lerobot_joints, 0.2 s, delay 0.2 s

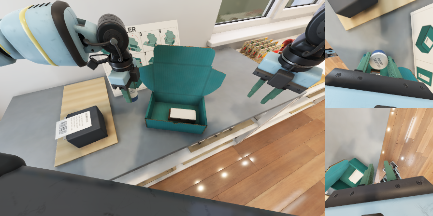R joints 147 49 -107 107 -76 86 -91, 509 -252 185, 8 0 -100, -55 -83 -4, 30. L joints 135 40 -100 104 -80 87 -27, 504 179 133, 0 0 -100, 100 -1 0, 45. Torso joints 359. Base. Head 9 52. Camera 206 11 453, 61 9 -78, 15 -99 0
{"right_j1.pos": 147.3, "right_j2.pos": 49.3, "right_j3.pos": -107.0, "right_j4.pos": 106.6, "right_j5.pos": -76.4, "right_j6.pos": 86.1, "right_j7.pos": -91.5, "right_grip.pos": 27, "left_j1.pos": 134.7, "left_j2.pos": 39.6, "left_j3.pos": -99.6, "left_j4.pos": 104.5, "left_j5.pos": -79.6, "left_j6.pos": 86.7, "left_j7.pos": -27.2, "left_grip.pos": 41, "t1.pos": 358.8, "forward.pos": 0.0, "left.pos": 0.0, "turn_left.pos": 0.0, "pan.pos": 8.7, "tilt.pos": 51.6}

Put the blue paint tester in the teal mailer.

{"right_j1.pos": 147.2, "right_j2.pos": 49.2, "right_j3.pos": -107.0, "right_j4.pos": 106.6, "right_j5.pos": -76.4, "right_j6.pos": 86.0, "right_j7.pos": -91.4, "right_grip.pos": 27, "left_j1.pos": 131.5, "left_j2.pos": 24.3, "left_j3.pos": -99.4, "left_j4.pos": 95.6, "left_j5.pos": -80.1, "left_j6.pos": 83.6, "left_j7.pos": -18.7, "left_grip.pos": 34, "t1.pos": 358.8, "forward.pos": 0.0, "left.pos": -0.2, "turn_left.pos": 0.0, "pan.pos": 8.7, "tilt.pos": 51.6}
